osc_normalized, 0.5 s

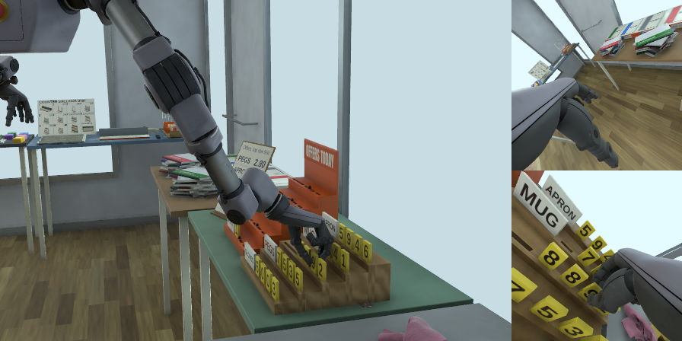R 101 -690 93, -9 -27 -96, 50 -84 19, 14, tips 15 33 124, 22 62 125, 5 62 125, -11 40 66, -27 37 60. L 593 425 346, 0 0 -100, -100 0 0, 96, tips 15 12 123, 26 -105 124, 5 -106 125, -16 -106 122, -40 -102 103. Base. Camera -1168 -868 547, 95 24 -19, 24 -97 -2

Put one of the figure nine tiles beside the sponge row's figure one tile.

[0.000, 0.000, 0.003, 0.000, 0.000, 0.000, 1.00, 0.003, 0.031, 0.001, -0.003, -0.037, 0.001, 0.000, -0.042, 0.001, 0.000, 0.000, 0.000, 0.000, 0.000, 0.000, 0.000, 0.000, 0.000, 0.000, 0.000, 0.000, -1.00, 0.000, 0.000, 0.000, 0.000, 0.000, 0.000, 0.000, 0.000, 0.000, 0.000, 0.000, 0.000, 0.000, 0.000, 0.000, 0.000, 0.000, 0.000]
